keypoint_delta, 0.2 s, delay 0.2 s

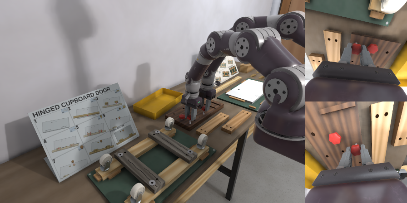R 284 575 994, 0 100 0, 69 0 -73, 29. L 188 576 901, 0 100 0, -69 0 72, 29. Base. Camera 636, -1 47 88, 100 3 0

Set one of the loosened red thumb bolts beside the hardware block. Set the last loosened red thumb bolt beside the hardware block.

R500502500520500480481500520 L500501500519501479481501520 B500500500
